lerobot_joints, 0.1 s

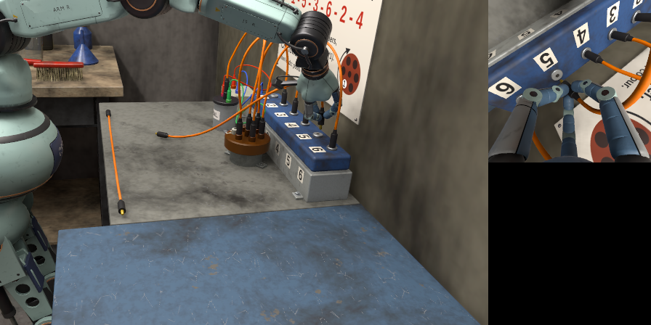R joints 26 63 38 38 67 -73, 729 -207 177, 41 40 -82, 70 45 56, 10, tips 0 -10 145, 14 4 146, -13 5 146. Torso joints 322. Base. Camera 192 -1217 552, 30 86 -42, 95 -29 8
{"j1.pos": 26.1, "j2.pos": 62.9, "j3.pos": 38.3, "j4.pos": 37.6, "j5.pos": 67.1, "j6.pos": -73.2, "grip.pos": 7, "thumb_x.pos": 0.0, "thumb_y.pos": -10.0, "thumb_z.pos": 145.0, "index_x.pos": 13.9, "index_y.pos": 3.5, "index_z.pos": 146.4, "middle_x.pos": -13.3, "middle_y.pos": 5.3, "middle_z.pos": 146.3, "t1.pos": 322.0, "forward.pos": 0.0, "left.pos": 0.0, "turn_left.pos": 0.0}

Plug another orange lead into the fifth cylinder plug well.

{"j1.pos": 26.1, "j2.pos": 62.6, "j3.pos": 39.3, "j4.pos": 37.5, "j5.pos": 66.5, "j6.pos": -70.5, "grip.pos": 0, "thumb_x.pos": 0.0, "thumb_y.pos": -8.9, "thumb_z.pos": 145.1, "index_x.pos": 6.9, "index_y.pos": 4.5, "index_z.pos": 144.4, "middle_x.pos": -7.2, "middle_y.pos": 4.3, "middle_z.pos": 144.3, "t1.pos": 322.0, "forward.pos": -0.1, "left.pos": 0.0, "turn_left.pos": 0.0}
